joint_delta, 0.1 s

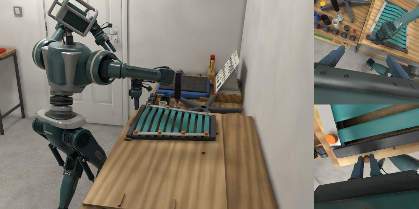R joints 80 63 -102 131 -107 78 136, 319 -226 847, 0 0 -100, -91 -42 0, 17. L joints 109 29 -71 125 -82 73 -135, 323 -36 1160, 26 -54 -80, -86 -51 7, 110. Torso joints 380. Base. Camera -1173 -1342 1641, 77 50 -38, 55 -83 3

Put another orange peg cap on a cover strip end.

R534534529502555530457483 B500500500
